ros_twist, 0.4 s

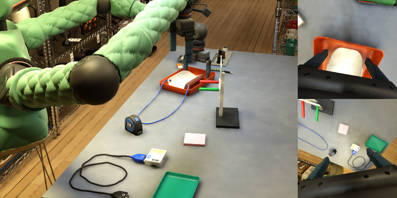R 584 -415 360, 0 0 -100, 0 -100 0, 110. L 926 133 27, -1 0 -100, 53 -85 0, 110. Camera -23 -1717 871, 32 85 -43, 93 -36 -2

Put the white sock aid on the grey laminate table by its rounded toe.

right_twist: {linear: {x: -0.001, y: -0.001, z: 0.000}, angular: {x: 0.00, y: 0.00, z: 0.00}}
right_gripper: {position: 0.110}
left_twist: {linear: {x: -0.003, y: -0.002, z: -0.003}, angular: {x: 0.00, y: 0.00, z: 0.00}}
left_gripper: {position: 0.070}
